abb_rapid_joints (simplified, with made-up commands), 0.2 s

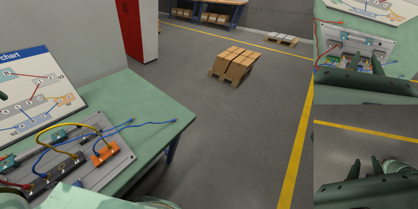R joints 118 78 -108 133 141 -144 -150, 328 -409 178, -7 -41 -91, -98 18 0, 34. L joints 68 113 -43 116 155 -129 -69, 264 518 278, 1 0 -100, 82 -57 1, 34. Torso joints 345. Base. Head 12 47. Camera 141 17 500, 66 14 -74, 21 -98 0
T_ROB_R: MoveAbsJ [118.3,77.9,-108.4,133.0,141.2,-144.4,-150.1], v10, fine, tool0;
T_ROB_R: g_MoveTo 33.6;
T_ROB_L: MoveAbsJ [68.2,112.5,-43.2,115.5,154.9,-128.6,-69.0], v10, fine, tool0;
T_ROB_L: g_MoveTo 33.5;
Set_torso [344.7];
Set_base [0.0,0.0,0.0];
Set_head [12.0,47.3];

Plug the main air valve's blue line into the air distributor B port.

T_ROB_R: MoveAbsJ [118.3,77.8,-108.5,133.1,141.3,-144.4,-150.0], v100, fine, tool0;
T_ROB_L: MoveAbsJ [68.2,112.6,-43.3,115.5,154.9,-128.6,-69.1], v100, fine, tool0;
Set_base [0.0,-2.0,1.9];
Set_head [11.9,47.3];
